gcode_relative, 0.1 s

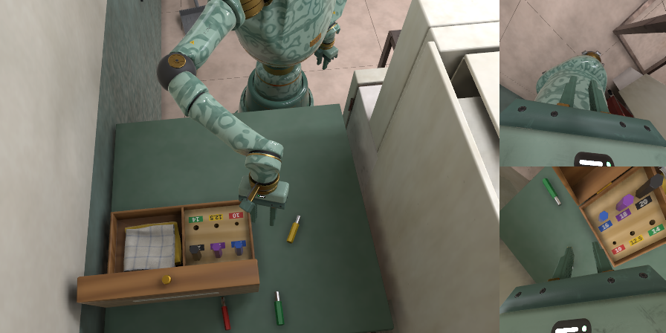R 452 -608 1023, 18 -22 -96, -88 -47 -6, 36. L 39 256 566, -1 0 -100, 99 -16 -1, 24. Base. Camera 751 -957 2086, -35 36 -87, 74 67 -2

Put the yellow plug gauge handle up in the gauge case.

T1 G91 G1 X8.4 Y9.5 Z-14.6 A3.0 B2.7 C-1.1 S35.6
